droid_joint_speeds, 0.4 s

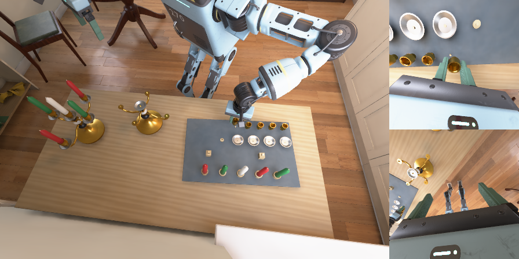R joints 126 21 -71 85 -79 114 -111, 489 -93 405, 0 0 -100, 0 -100 0, 110. L joints 82 104 -89 132 74 -64 57, 255 467 74, 1 1 -100, 42 -91 -1, 28. Torso joints 442. Base. Camera 659 614 837, -29 -31 -91, -69 72 -3

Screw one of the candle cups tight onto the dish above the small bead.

[0.00, 0.00, 0.00, 0.01, 0.00, 0.00, 0.01, 0.00, 0.17, -0.61, 0.37, 0.07, 0.10, -0.60, 1.26, 0.83, 0.000, 0.000, 0.000, 0.000]
